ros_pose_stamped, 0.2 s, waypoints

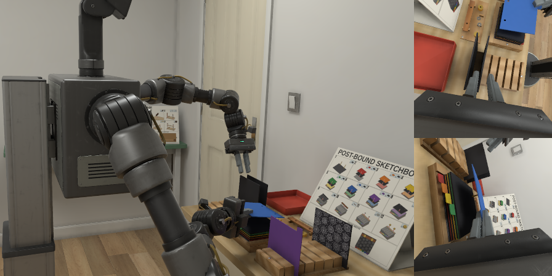R 509 -57 95, 87 48 -13, 15 0 99, 1. L 658 237 150, -2 -50 -86, -100 2 2, 20. Base. Camera -143 -1144 544, 41 89 -17, 91 -41 3
right_pose: {position: {x: 0.5089, y: -0.0575, z: 0.0948}, orientation: {x: 0.406, y: 0.634, z: 0.580, w: 0.311}}
right_gripper: {position: 0.0013}
left_pose: {position: {x: 0.6584, y: 0.2365, z: 0.1496}, orientation: {x: 0.679, y: -0.687, z: 0.176, w: 0.191}}
left_gripper: {position: 0.0200}
base: {forward: 0.0000, left: 0.0000, turn_left: 0.000}

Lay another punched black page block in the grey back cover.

right_pose: {position: {x: 0.5081, y: -0.0578, z: 0.0885}, orientation: {x: 0.409, y: 0.635, z: 0.577, w: 0.310}}
right_gripper: {position: 0.0000}
left_pose: {position: {x: 0.6584, y: 0.2363, z: 0.1256}, orientation: {x: 0.679, y: -0.687, z: 0.176, w: 0.188}}
base: {forward: -0.0001, left: 0.0000, turn_left: 0.000}
